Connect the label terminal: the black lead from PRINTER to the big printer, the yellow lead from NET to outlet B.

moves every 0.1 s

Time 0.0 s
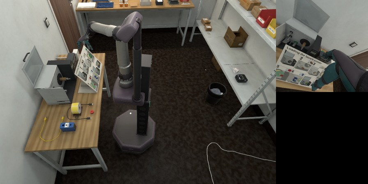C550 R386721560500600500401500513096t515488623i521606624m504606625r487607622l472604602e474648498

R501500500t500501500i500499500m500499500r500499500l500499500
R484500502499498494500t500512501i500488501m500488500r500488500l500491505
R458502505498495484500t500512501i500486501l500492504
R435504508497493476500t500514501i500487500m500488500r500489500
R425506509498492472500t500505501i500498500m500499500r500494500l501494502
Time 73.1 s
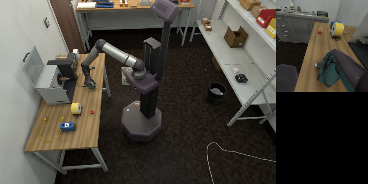C550 R392816529547587487474500404006t518531606i519559608m507545563r490542556l478542551e427705550

R489458513499512498500i500497499r500499503l501499503
R487450516498515497500m500499503
R484444519498519497500e517472504
R482439522498522496500
R479435524498525496500
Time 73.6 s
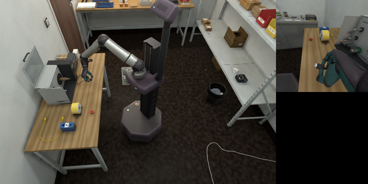C550 R385796536546585475453500412006t518529606i518558608m507543567r490541559l479541554e433694552

R479431526497528496500
R479429527496530496500
R480428527496532496500
R481429526496534497500
R482431525496536498500
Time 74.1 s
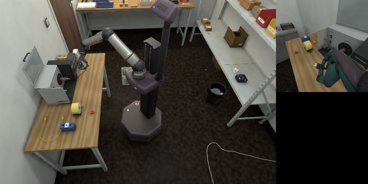C550 R376767546535581454420500440006t518529606i518558608m507543567r490541559l479541554e444681553

R485434523496537498500
R487437521496538499500
R489439519496539499500
R491442518496540500500
R492444516496541500500
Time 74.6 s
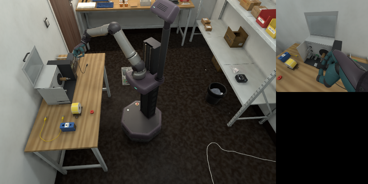C550 R368741554506577437400501491006t518529606i518558608m507543567r490541559l479541554e459666547

R493446514497541501500
R494448512497540501500t500501500
R495449511498540501500t500502500i501497498m500501499
R495450511498540501500r500501499l500500499
R495450510499540501500t500503499i501496498m500501498r500501498
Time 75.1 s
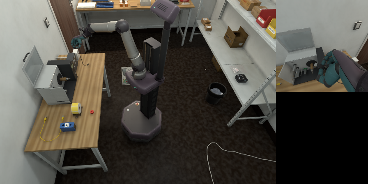C550 R364719559469575441412501547006t518530606i519558608m507544566r490542559l479541554e476655533

R495451510499539502500m500500497l500501498
R495452509499537502500m500500497r500501498
R495454509499534502500
R495458508500531502500
R495463507500527502500
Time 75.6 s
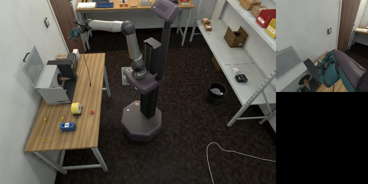C550 R361702564444573460443501582006t518531607i519559608m507545563r490543557l478542552e485652522

R496469506501523501500
R497476505501518500500
R498483504501512500500t499500499i500496498
R499490503500507500500t499499499i500497498m500500502r500499501
Rm500500503r500499502l500499502
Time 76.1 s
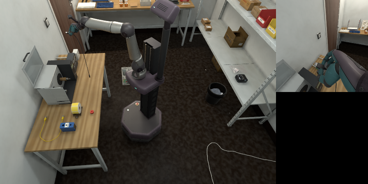C550 R359691567434572479469500595006t518530606i518559608m507544564r490543557l478542552e484652517

Rm500500503
Rm500500503r500499502
hold
hold
hold
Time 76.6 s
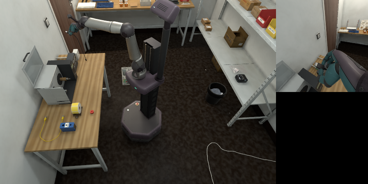C550 R358690567434572479470500595007t518529606i518558607m507544568r490541560l478541554e484652517

hold
hold
R501500501
hold
hold
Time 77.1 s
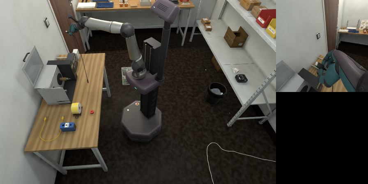C550 R358690567434572479470500595007t518529606i518558607m507544568r490541560l478541554e484652517

hold
hold
hold
hold
hold
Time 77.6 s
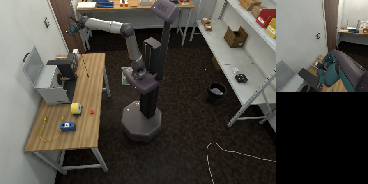C550 R358690567434572479470500595007t518529606i518558607m507544568r490541560l478541554e484652517

hold
hold
hold
hold
hold
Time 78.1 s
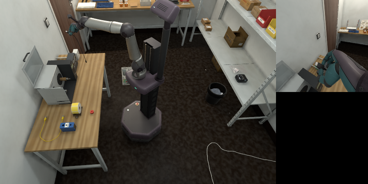C550 R358690567434572479470500595007t518529606i518558607m507544568r490541560l478541554e484652517

hold
hold
hold
hold
hold
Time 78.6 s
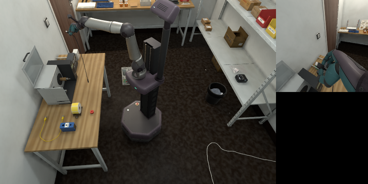C550 R358690567434572479470500595007t518529606i518558607m507544568r490541560l478541554e484652517

hold
hold
hold
hold
hold
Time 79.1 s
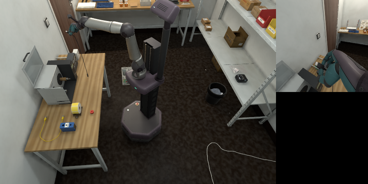C550 R358690567434572479470500595007t518529606i518558607m507544568r490541560l478541554e484652517

hold
hold
hold
hold
hold
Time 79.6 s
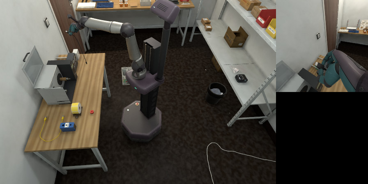C550 R358690567434572479470500595007t518529606i518558607m507544568r490541560l478541554e484652517

hold
hold
hold
hold
hold
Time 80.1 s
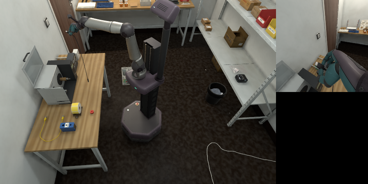C550 R358690567434572479470500595007t518529606i518558607m507544568r490541560l478541554e484652517

hold
hold
hold
hold
hold
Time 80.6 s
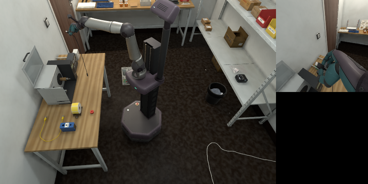C550 R358690567434572479470500595007t518529606i518558607m507544568r490541560l478541554e484652517

hold
hold
hold
hold
hold
